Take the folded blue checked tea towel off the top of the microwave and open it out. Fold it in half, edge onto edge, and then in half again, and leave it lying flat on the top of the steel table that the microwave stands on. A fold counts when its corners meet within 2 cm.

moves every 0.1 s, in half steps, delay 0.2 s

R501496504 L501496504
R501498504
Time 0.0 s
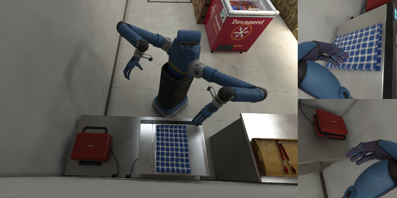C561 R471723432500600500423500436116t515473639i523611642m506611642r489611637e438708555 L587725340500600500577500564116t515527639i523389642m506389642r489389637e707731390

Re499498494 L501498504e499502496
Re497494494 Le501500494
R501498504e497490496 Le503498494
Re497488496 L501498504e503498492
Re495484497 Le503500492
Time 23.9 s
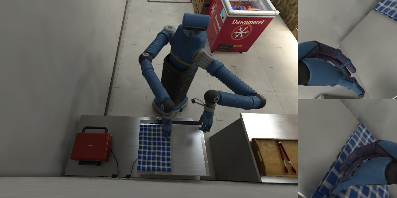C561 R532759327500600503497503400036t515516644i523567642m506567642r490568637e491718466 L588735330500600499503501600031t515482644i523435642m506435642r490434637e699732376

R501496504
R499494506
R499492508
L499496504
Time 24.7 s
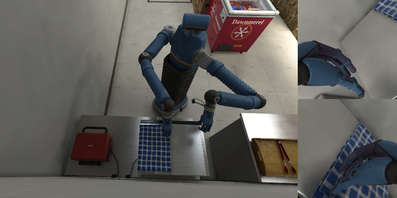C561 R532758328500600503497503400036t515516644i523567642m506567642r490568637e490718467 L588736330500600499503501600031t515482644i523435642m506435642r490434637e700732376

R495506497
R496504499
hold
R499496504
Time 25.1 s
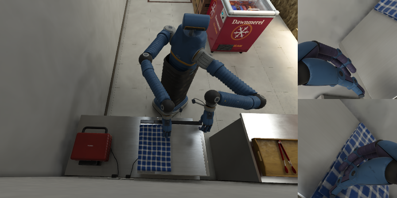C561 R532760327500600503497503400036t515516644i523567642m506567642r490568637e491718466 L588736329500600499503501600031t515482644i523435642m506435642r490434637e700732376

hold
hold
R501500504
R501506504
R501508504
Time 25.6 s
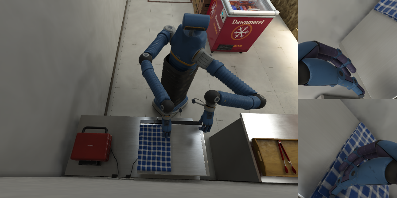C561 R532760327500600503497503400036t515516644i523567642m506567642r490568637e491719466 L588736329500600499503501600031t515482644i523435642m506435642r490434637e700732376

R501508504
R501508504
R501508504
R501508506
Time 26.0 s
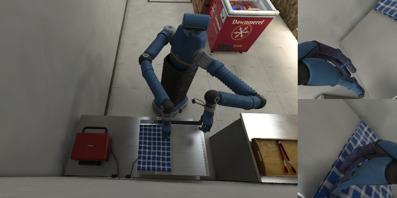C561 R532763327500600503497503400036t515516644i523567642m506567642r490568637e491720466 L588736329500600499503501600031t515482644i523435642m506435642r490434637e700732376

R501494506
R501494504
Rt499500500
hold
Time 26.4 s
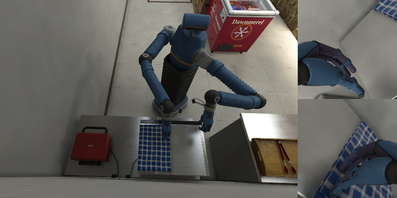C561 R532763327500600503497503400036t515516644i523567642m506567642r490568637e491720466 L588736330500600499503501600031t515482644i523435642m506435642r490434637e700732376

hold
Ri501501500
R499496504500500500500t500504500i500496500m500497500r500497500
Rt500505500i500495500m500495500r500495500
Rt500505500i500495500r500495500
Rt500505500i500494500m500495500r500495500
